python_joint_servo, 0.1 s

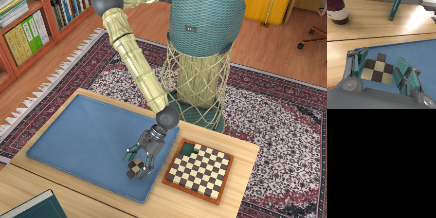R joints 110 3 47 81 73 64 113, 933 36 92, 59 -32 -74, -47 -88 1, 75. Torso joints 632. Camera 1443 337 1057, -63 -24 -74, -37 93 2
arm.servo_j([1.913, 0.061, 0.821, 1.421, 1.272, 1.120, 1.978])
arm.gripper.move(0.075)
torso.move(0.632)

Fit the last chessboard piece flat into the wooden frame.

arm.servo_j([1.939, 0.091, 0.821, 1.505, 1.202, 1.041, 1.932])
arm.gripper.move(0.066)
